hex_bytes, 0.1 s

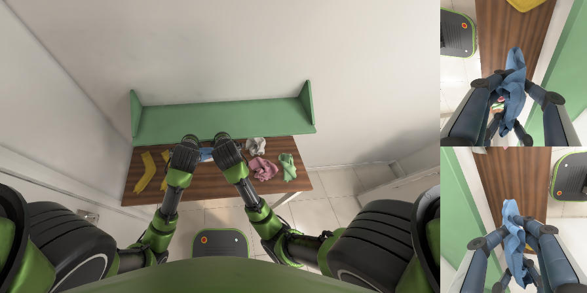R -2 638 364, -9 96 25, 4 26 -97, 0, tips 0 -7 146, 12 7 147, -12 5 147. L -104 638 355, 5 96 27, -13 -26 96, 1, tips 0 13 145, 12 -5 147, -12 -6 148. Base. Camera 1830, 0 85 52, 100 0 0

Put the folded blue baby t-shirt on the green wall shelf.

7EA7F77EC800800800FFF8008008008008008008008008008128117EB800800800FFF800800800800800800800800800800800800
